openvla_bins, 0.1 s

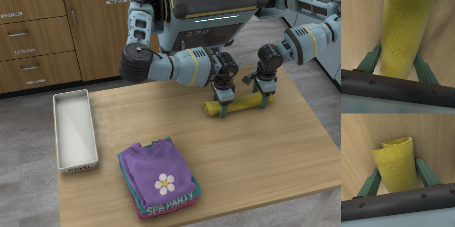R 184 -24 1403, 0 66 75, -25 -73 64, 71. L 342 -58 1434, -1 66 75, -24 -73 64, 68. Base. Camera 1828, 1 -66 -75

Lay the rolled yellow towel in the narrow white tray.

128 128 128 128 128 128 157 128 128 128 128 128 128 150 128 128 128
